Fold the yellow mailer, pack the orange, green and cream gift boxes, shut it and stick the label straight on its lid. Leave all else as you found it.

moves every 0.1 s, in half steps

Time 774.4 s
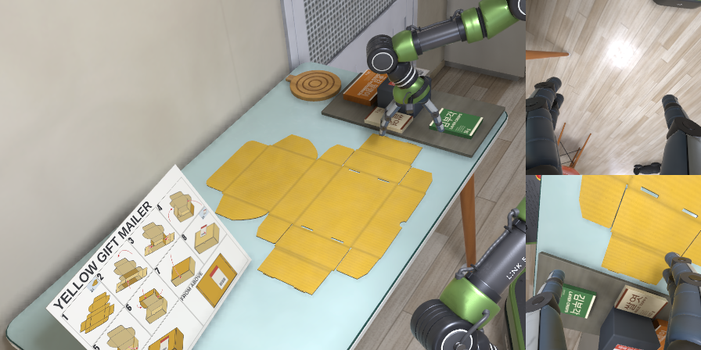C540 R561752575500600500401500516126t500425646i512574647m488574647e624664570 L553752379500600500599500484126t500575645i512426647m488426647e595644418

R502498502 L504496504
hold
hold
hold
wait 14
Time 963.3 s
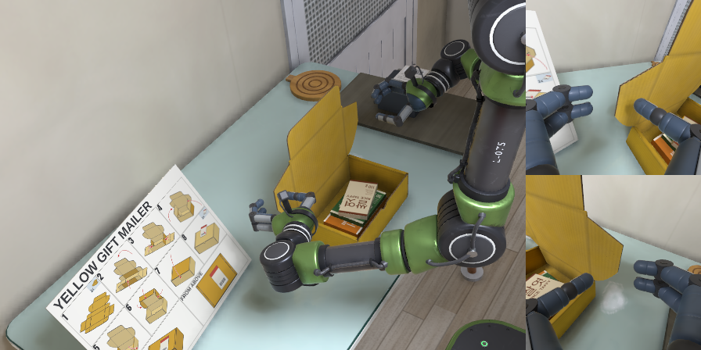C540 R536729571405528510506486599048t500467630i512532631m488532631e630687507 L471729499464521591592493538048t500533629i512468631m488468631e555687423

R409500537434510522500 L487498529
R431500517451504517500
R464498505
hold
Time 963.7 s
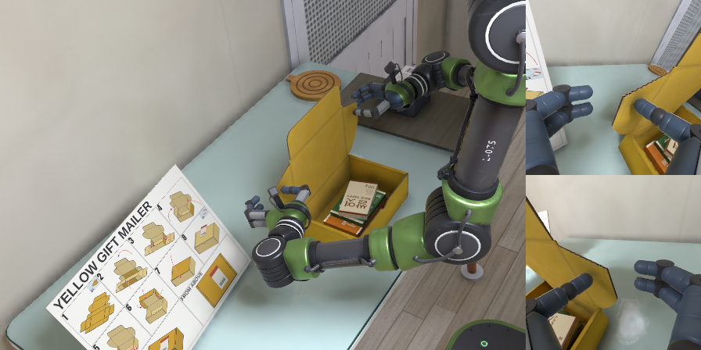C540 R524729575403522506509514599048t500467630i512532631m488532631e623687520 L470729501466522591592486537048t500533629i512468631m488468631e551686424

hold
hold
hold
hold
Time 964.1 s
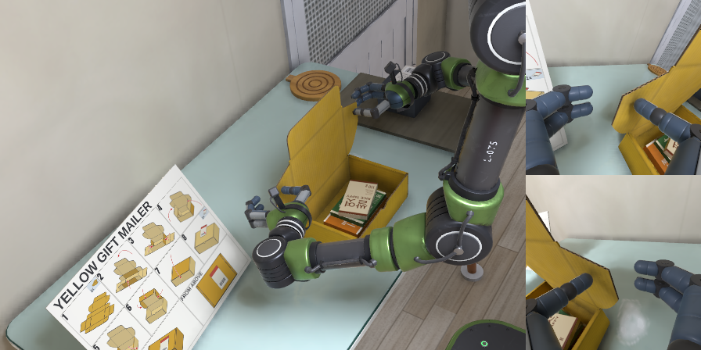C540 R524729574403522506509514599048t500467630i512532631m488532631e622687520 L470729501466522591592486537048t500533629i512468631m488468631e551686424

R500500500
hold
hold
R502500498
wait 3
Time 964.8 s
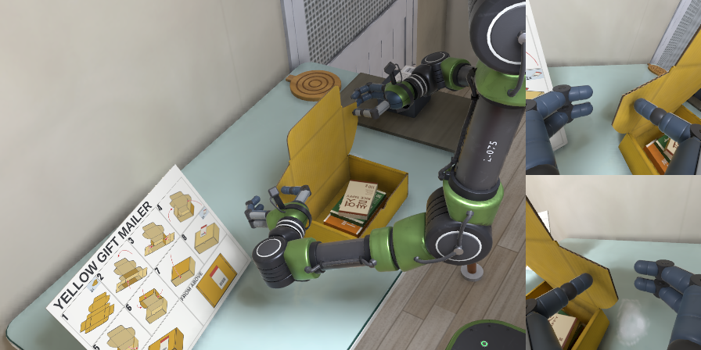C540 R524729574403522506509513599048t500467630i512532631m488532631e622687520 L470729501466522591592486537048t500533629i512468631m488468631e551686424

R479498466502508498500 L527500530500492500500
R460500440504516498500 L547500554498484502500
R460500436506526495500 L550500556494474505500
R478500458508534495500 L533498533493466507500
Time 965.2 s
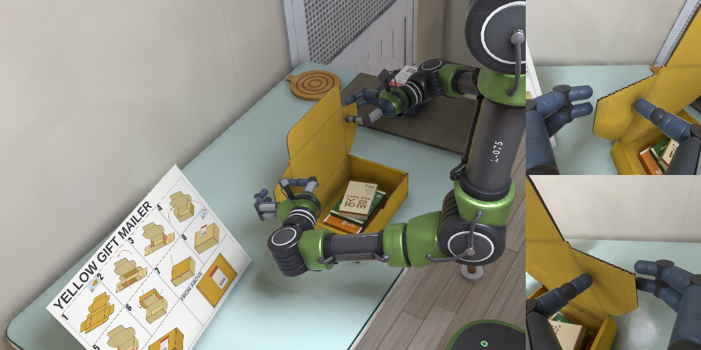C540 R519729568404523514517512598048t500467630i512532631m488532631e626687514 L475729508459523588589488544048t500533629i512468631m488468631e558687423

R496500476509548493500 L521500510491452509500
R507502485513558493500 L518502498489442509500
R513502485513564491500 L519502492487436509500
R514502483515564491500 L521502490487436509500
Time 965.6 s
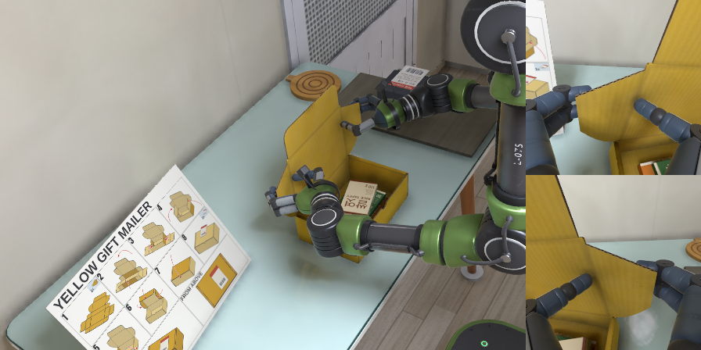C540 R519730565414526544546504589049t500467629i512532631m488533631e637686503 L478730509433526570572496570048t500533629i512468631m488467631e572687416

R514502483513564491500 L521502492487436511500
R512504483513558493500t500503500i500497499m500496499 L522504494489442511500t500497500i500503500m500504499
R507504489508534497500t500505499 L514504497495466507500t500495499i500503499
R501504494504506502500t500510496i500492497m500492497 L506504499500494504500t500490496i500507497m500508497
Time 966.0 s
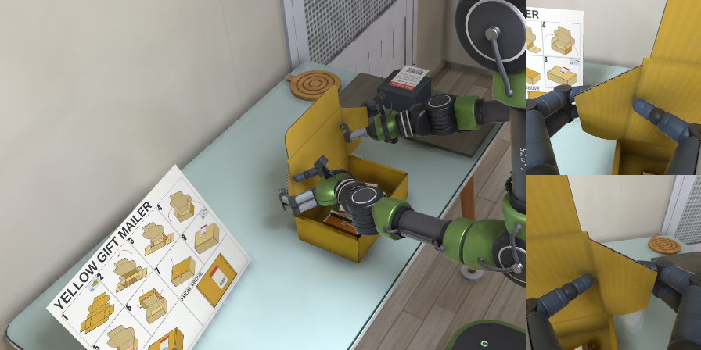C540 R521730563434525571572496569045t500470629i512530631m488532631e645685503 L480730507413525543545504589044t500531629i512470631m488469631e575685408

R496502498500492504500t500516492i500488495m500486494 L500502504504508502500t500484493i500512496m500513495
R493500495503490506500t500518491i500485495m500483494 L503500508506510503500t500482491i500515495m500516494
R491498491503494506500t500514493i500488496m500486495 L505498512504506504500t500487495
R493500489503494506500t500510497i500490498m500487496 L507498511504504504500t500490497i500510497m500512496
